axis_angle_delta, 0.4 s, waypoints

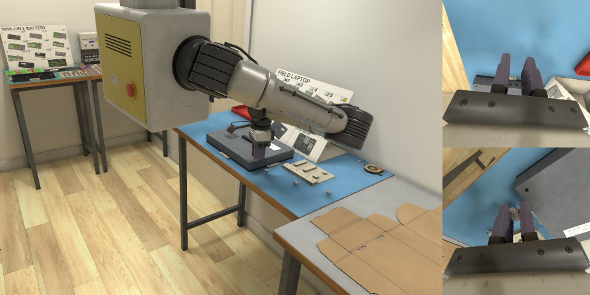R 354 -81 76, 1 0 -100, 48 88 0, 14. L 479 389 125, 0 0 -100, 100 -8 0, 21. Base. Camera -433 -840 624, 57 70 -44, 79 -62 3

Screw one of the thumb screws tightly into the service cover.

right position: -0.8 2.6 -0.8; rotation: 0.02 0.01 1.00 8.8; gripper: 0.0
left position: 0.0 -0.1 0.0; rotation: -0.83 -0.56 0.04 0.3
base: 0.0 0.0 0.0
